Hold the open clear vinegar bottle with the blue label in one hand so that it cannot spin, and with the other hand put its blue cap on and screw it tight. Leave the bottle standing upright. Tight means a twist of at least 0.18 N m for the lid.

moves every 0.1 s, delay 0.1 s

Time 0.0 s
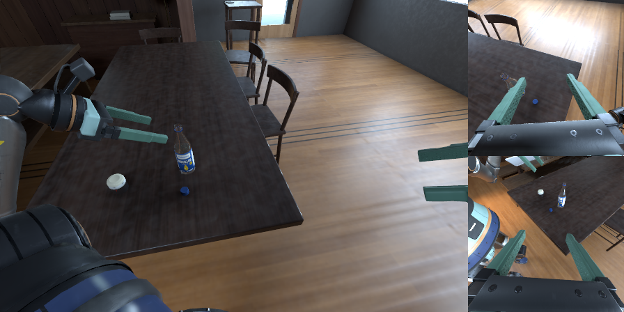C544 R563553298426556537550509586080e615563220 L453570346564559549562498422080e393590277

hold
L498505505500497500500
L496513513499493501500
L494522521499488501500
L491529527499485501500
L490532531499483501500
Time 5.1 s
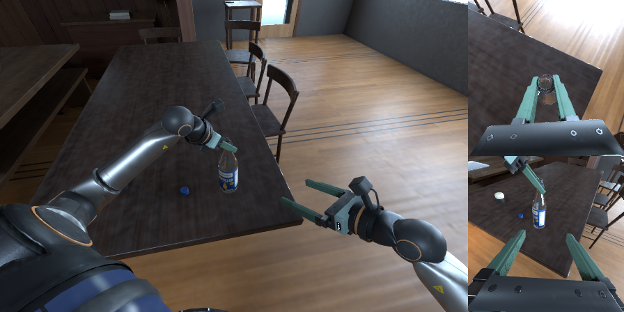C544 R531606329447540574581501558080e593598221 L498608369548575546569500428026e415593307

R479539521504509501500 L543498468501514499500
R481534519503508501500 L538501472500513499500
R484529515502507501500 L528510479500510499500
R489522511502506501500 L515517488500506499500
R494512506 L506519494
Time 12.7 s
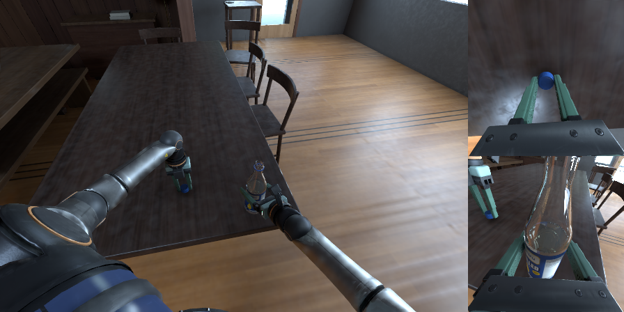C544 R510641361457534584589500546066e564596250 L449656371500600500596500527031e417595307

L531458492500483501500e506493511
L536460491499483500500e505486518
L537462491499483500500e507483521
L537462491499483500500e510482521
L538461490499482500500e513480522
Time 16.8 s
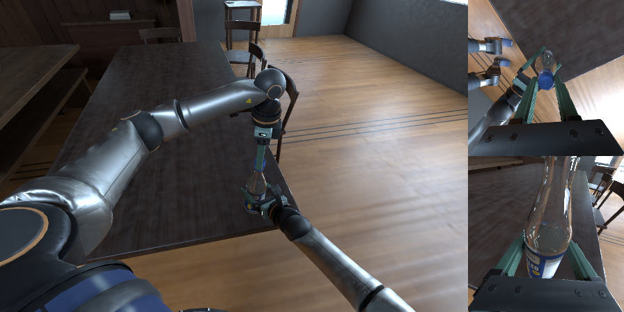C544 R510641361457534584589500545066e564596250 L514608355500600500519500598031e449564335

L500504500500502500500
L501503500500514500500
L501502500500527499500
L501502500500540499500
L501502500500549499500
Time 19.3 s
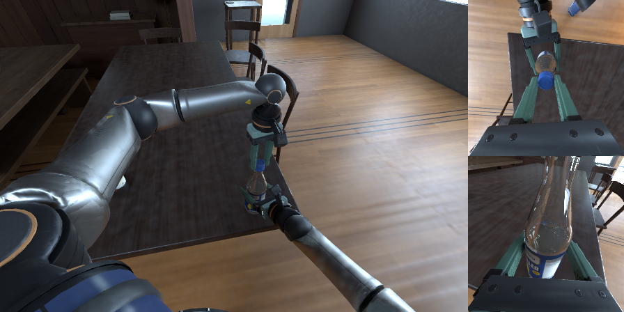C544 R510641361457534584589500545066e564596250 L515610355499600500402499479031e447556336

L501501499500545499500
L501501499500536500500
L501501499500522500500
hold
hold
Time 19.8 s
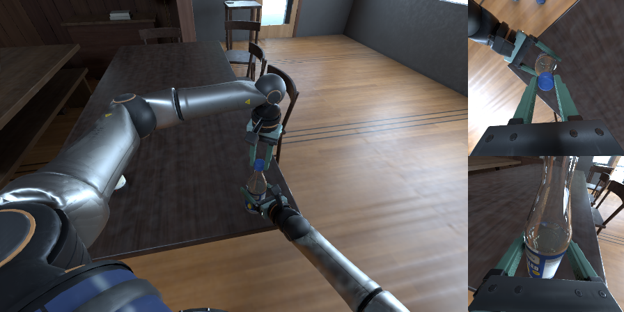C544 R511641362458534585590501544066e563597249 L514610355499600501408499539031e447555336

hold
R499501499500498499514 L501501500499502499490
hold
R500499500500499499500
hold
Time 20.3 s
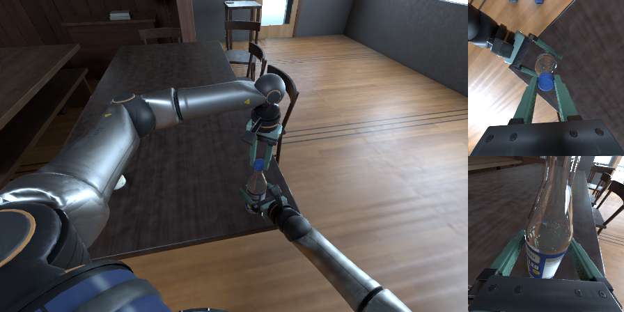C544 R510641361458534584589500545080e564596250 L514610355500600500409500541031e447555336

R502499495
R505498487
R510495478e516519472
R514491471e518522464
R517487466e521519460 L501496500
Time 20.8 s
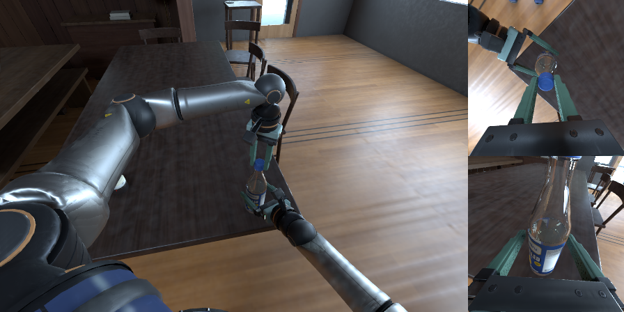C544 R514639354458534584589500545080e570603238 L514610355500600500409500541031e447555336

R517483466e522512463 L501486500
R516482468e521507467 L493476505500497500500
R514481471e518504471 L479473515501492500500
R511483475 L466478523501489500500
R509485480 L459488529500487500500
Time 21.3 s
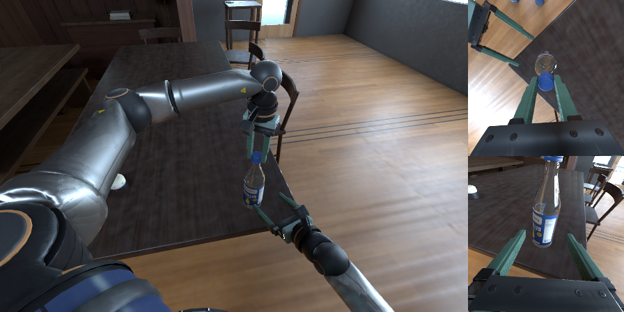C544 R523630337458534584589499545080e580608221 L508602359500600500406500534031e440552336

R506489487 L456496530500485500500
R503495494 L455499530500485501500
L456498530501486501500
L455498531501485500500
L455499531500485500500
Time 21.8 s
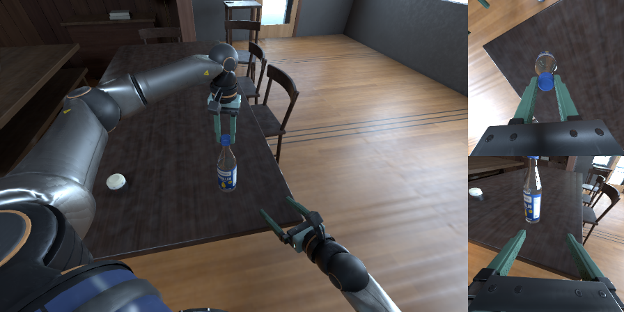C544 R525626332458534584589499545080e582607217 L484601375500600500400500507031e427551333

L456499531500485500500
L457499530501485500500
L456498531501485500500
L457498529501486501500
L460498528501487501500
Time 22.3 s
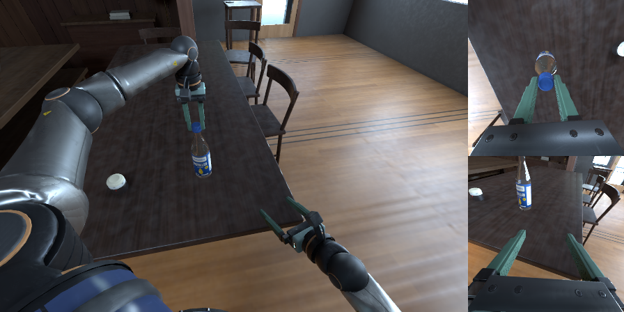C544 R525626332458534584589499545080e582607217 L460602392501600499402501479031e423550332

L467504523501489501500
L479514515500493500500
L489518508500496500500
L496516502
L500509500
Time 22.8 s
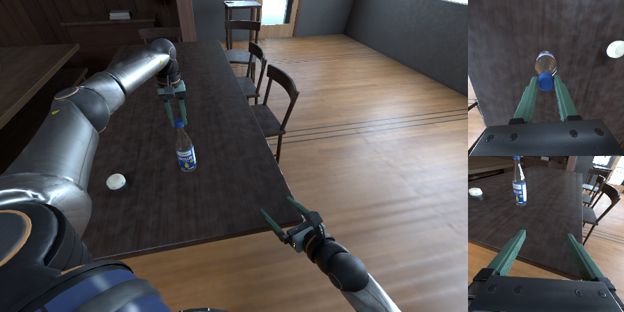C545 R525626332458534584589499545080e582607217 L446608401500600500406500465031e426551332

L501503499
hold
R500500500499500500500
hold
hold
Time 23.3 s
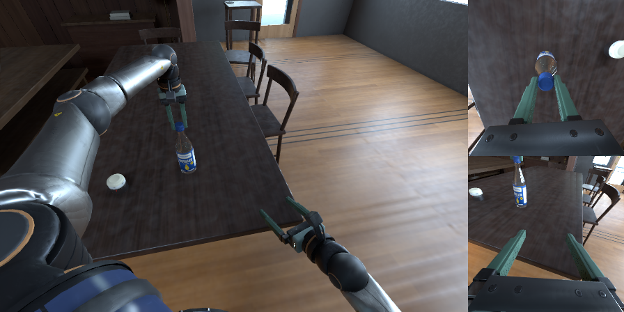C544 R525626332458535584589500545080e582607218 L447610401500600500406500465031e426552333

L500503500500500500533
hold
hold
hold
hold
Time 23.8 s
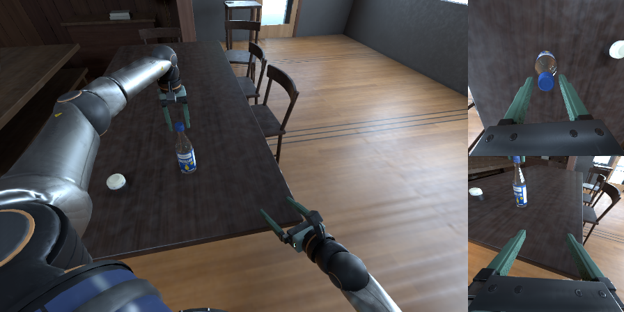C544 R525626332458535584589500545080e582607218 L447610401500600500406500465058e426552333

hold
L500494500
L500482499501500500500
L500474497504500500500
L499474492510500500500
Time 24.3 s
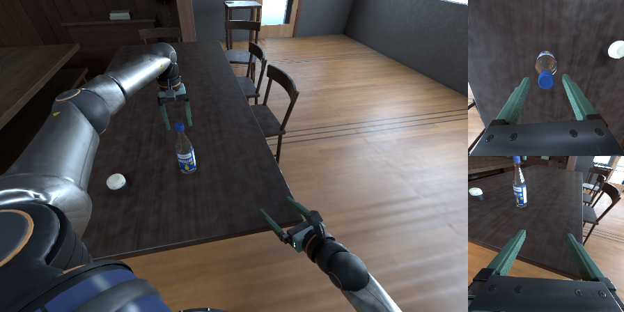C544 R525626332458535584589500545080e582607218 L447605401500600502406501465064e423550332

L499477488514500500500
L500479486516500500500
R500500500 L501481486516500500500
L501483487514500500500
L500484488513500500500
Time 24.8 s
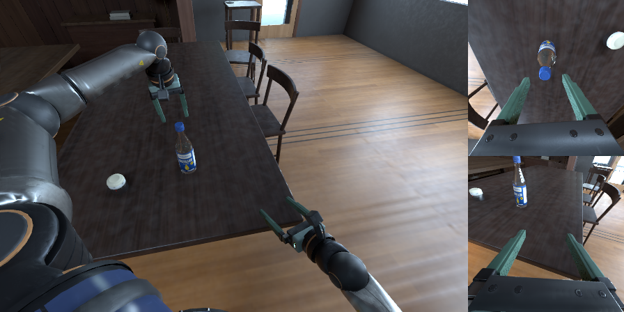C544 R525626332458535584589500545080e582607218 L447594394499596529406509466064e403548321

L501487490511500500500
L501490493508500500500
L500495497
L500499499
hold
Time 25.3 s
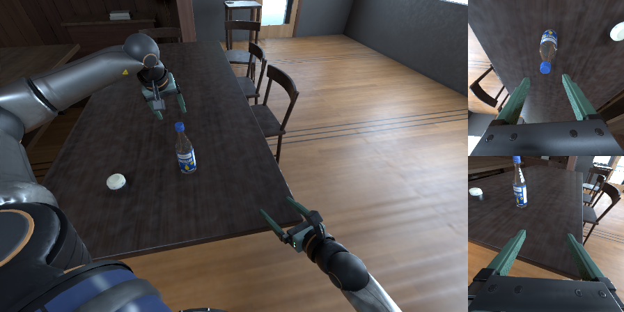C544 R525626332458535584589500545080e582607218 L447588390498590543406514467064e398547316

hold
hold
hold
hold
hold
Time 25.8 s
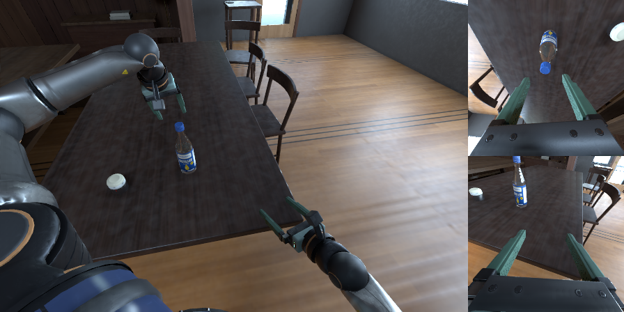C544 R525626332458535584589500545080e582607218 L447588390499591542406514467064e398547316

hold
hold
hold
hold
hold
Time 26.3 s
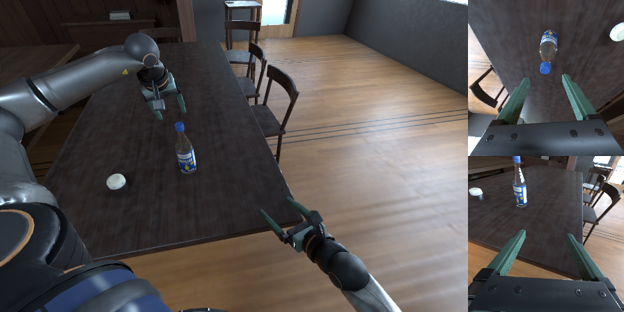C544 R525626332458535584589500545080e582607218 L447588390499591542406514468064e398547316

done
